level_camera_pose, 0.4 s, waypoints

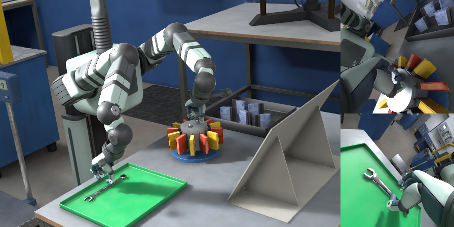R -278 754 1370, 1 100 0, -76 1 65, 15, tips 14 20 91, 14 59 91, 6 37 62, -8 34 55. L 34 680 1602, -1 100 0, 40 0 -92, 0, tips 15 -30 90, 16 -46 91, 6 -38 52, -9 -36 47. Base. Camera 784, -3 37 93, 100 9 0
R431689593501600500424501565015t500500500i500500500m500500500r500500500 L509670650499600500540500408000t500500500i500500500m500500500r500500500 B500500500

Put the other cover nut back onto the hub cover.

R430689593501600500424501565015r500500499 L508670650500600500554500416001t500501500i500499500
